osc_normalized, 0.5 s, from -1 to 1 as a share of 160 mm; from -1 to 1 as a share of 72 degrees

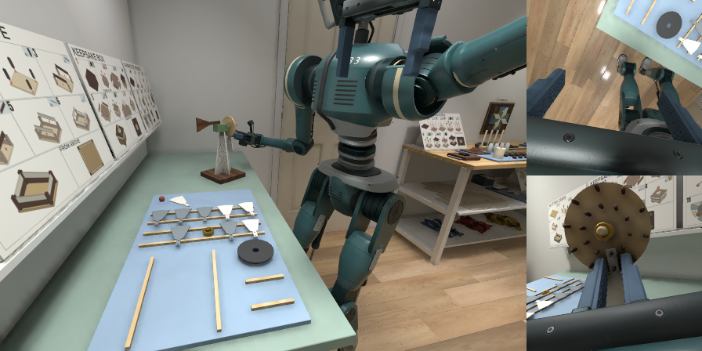R 223 -547 986, 91 32 27, 32 -95 6, 17. L 331 301 1242, 0 -1 -100, 0 -100 1, 110. Base. Camera 665 569 1209, -46 -82 -34, -88 48 4

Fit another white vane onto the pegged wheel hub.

[-0.147, -0.028, -0.013, -0.001, 0.005, 0.003, 0.68, 0.000, 0.000, 0.000, 0.000, 0.000, 0.000, -1.00, 0.000, 0.000, 0.000]
